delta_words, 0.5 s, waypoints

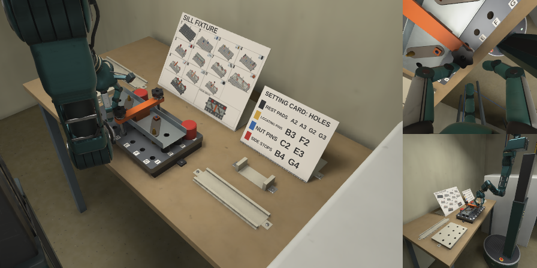R -281 627 828, 1 100 0, -57 0 -82, 53, tips 0 -32 152, 32 18 152, -31 18 152. Base. Camera 776, 1 66 76, 100 -1 0

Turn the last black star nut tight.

R right 36 near 32 ccw 4 open 4t500493501i501501499m500499500 B500500499
